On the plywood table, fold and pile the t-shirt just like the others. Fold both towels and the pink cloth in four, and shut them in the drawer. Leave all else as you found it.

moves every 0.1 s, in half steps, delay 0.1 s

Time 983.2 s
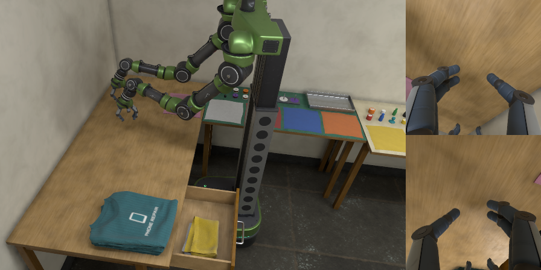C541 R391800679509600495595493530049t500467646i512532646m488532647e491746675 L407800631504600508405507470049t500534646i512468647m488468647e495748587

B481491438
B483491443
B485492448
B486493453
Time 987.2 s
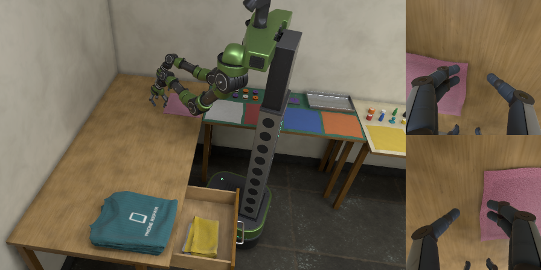C541 R446823741506600493600494494049t500467646i512532646m488532647e535771699 L442823690506600505400506507049t500534646i512468647m488468647e507768616

R539518523502508502500 L528520525500508502500
R537522523502508502500 L525522522500508502500
R533522520502506502500 L524524520498506502500
R528526517 L520526516
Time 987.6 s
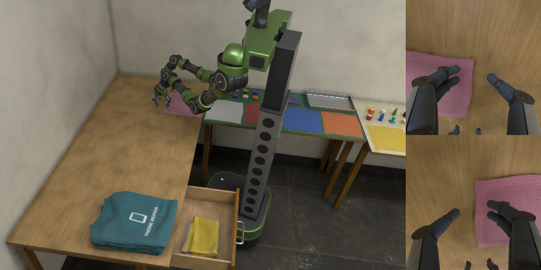C541 R452826745504600494599495490049t500467646i512532646m488532647e539774699 L446827695505600505401505511049t500534646i512468647m488468647e509768618

R521528514 L519526513500502500500
R517528511500502500500 L516526509
R514526507 L511522506
L507514503
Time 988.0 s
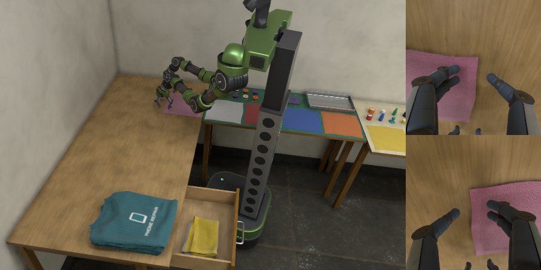C541 R455831747504600494599495489049t500467646i512532646m488532647e541775699 L449831697505600505401505512049t500534646i512468647m488468647e510767619

R506508501 L504506499
hold
hold
hold
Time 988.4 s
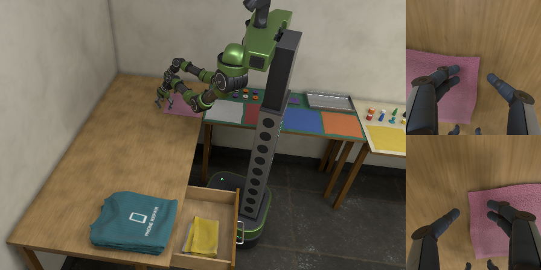C541 R455832748504600494599495488049t500467646i512532646m488532647e542775699 L449832697505600505401505512049t500534646i512468647m488468647e510767619

R502500498 L502502498
R504504497 L502506498
R504510497 L502510498
R505514497 L502514498
R505516497 L501516496
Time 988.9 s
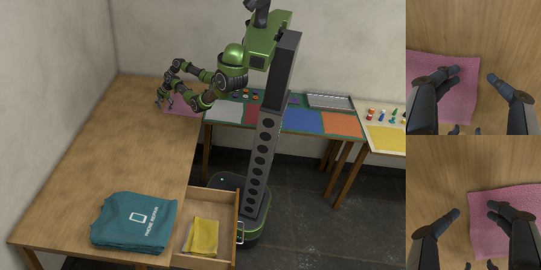C541 R456834748504600494599495488049t500467646i512532646m488532647e542775699 L449834697505600505401505512049t500534646i512468647m488468647e510767619

R504516497 L502518498
R502516498 L502518498
R502516498 L502518498
R502514498 L502514498
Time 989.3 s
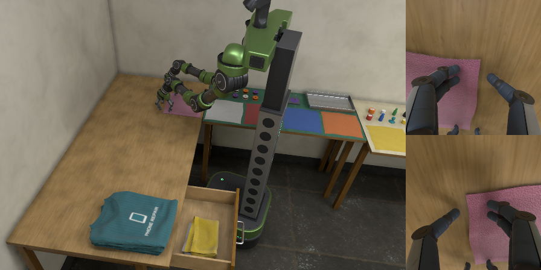C541 R456837748504600494599495488049t500467646i512532646m488532647e542775699 L449837697505600505401505512049t500534646i512468647m488468647e510766620

R502512498t500503500i500497500m500497500 L502510498t500499500i500501500m500501500
R504506497t500505499m500496499 L504506497t500495499i500504499m500504499
R505504497t500503500m500496500 L505504497t500490497i500508498m500508498
R507502496t500504499i500497500m500496499 L507504496t500483495i500513497m500513497
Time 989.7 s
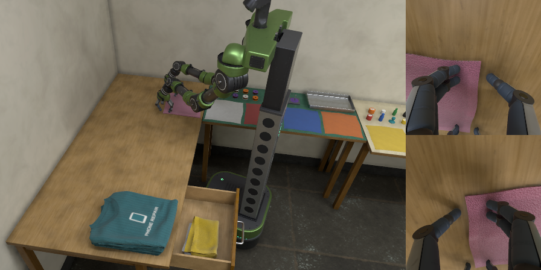C541 R456838748504600494599495488043t500470645i512530646m488530647e542775699 L450838697505600505401505512041t500529645i512471646m488471646e510766620

R508502498t500510498i500492499m500491499 L509502496t500483495i500514497m500514497
R508502498t500518495i500486497m500486497 L509502496t500482494i500516496m500516496
R508502498t500518494i500485496m500485496 Lt500485495i500514497m500514497
R507502496500500498500t500517494i500484496m500484495 L507500496t500492498
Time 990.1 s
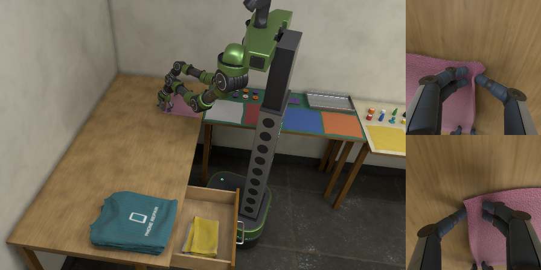C541 R457839748504600494599495488015t500486641i512518644m488518644e543776699 L451839697505600505401505512003t500508638i512487642m488488642e510767619

R509500496t500513495i500487497m500487496 L507500496500500498500t500499502i500504501m500503501
R509498496t500507499i500492499m500492499 L509500496t500503504i500500502m500500502
R509498496t500504500i500495500m500495500 L509500496t500504504i500498503m500499502
R509500496t500504500 L511502496
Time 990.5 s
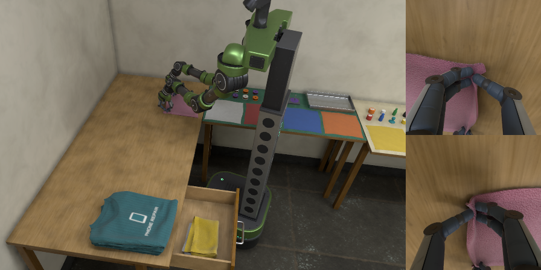C541 R458839747505600494599494488001t500492640i512511643m488511643e544776698 L452839697506600505401505512001t500508641i512490643m488490644e511767619

R509500496500500498500t500505499i500494499m500494498 L511502496500500498500m500499501
R509502496 L509504496t500503502
R508502498t500508497i500492498m500491497 L510504498t500501501i500499501
R508502498500500498500t500512495i500489496m500488496 L509506496499500496500t500495499i500503499m500504499
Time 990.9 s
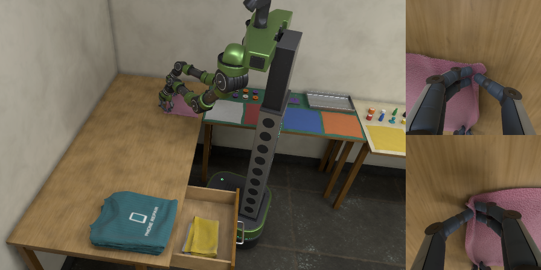C541 R460839747506600494599494488001t500492641i512510644m488511644e544777698 L453838697506600505401506512004t500510643i512490644m488489645e511768619

R508502498t500513494i500489496m500487495 L511506496t500489496i500508497m500509497
R507502496499500496500t500514493i500488495 Lt500485492i500512495m500514494
Rm500487494 Lt500486492i500511495
Lt500489495i500508497m500512495
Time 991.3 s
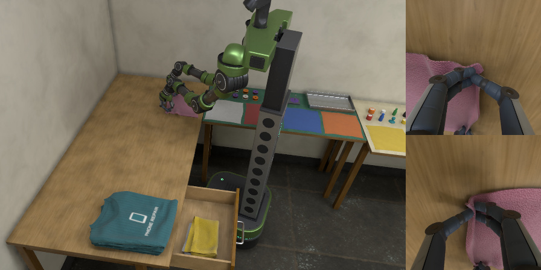C541 R460839747507600494599492488001t500492641i512510644m488510644e544777698 L454839696508600504401507512000t500502639i512496642m488494643e511768619

Lt500493497i500506498m500509496
Lt500494498m500507497
L502502498t500491496i500508497m500510496
Lt500490495i500509496m500511495
Lt500489494i500510496m500512495
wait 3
Lt500489494
hold
hold
L507498496497500496500t500493498i500506498m500508497
L511494496496502493500t500495499i500505499m500506498
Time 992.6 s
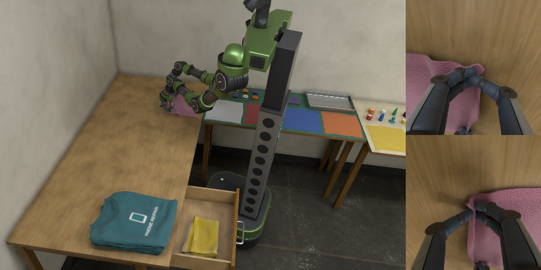C541 R461839747507600494599492488001t500492641i512510644m488510644e544776698 L454839696508600504401508512000t500501640i512497643m488496644e511768619

L507494496494502483500t500499500i500501500m500503499
L500494498495502476500t500507503i500495502m500496501
L492494500497500474500t500515504i500488502m500489502
L487492498498500480500t500513504i500491502m500492502
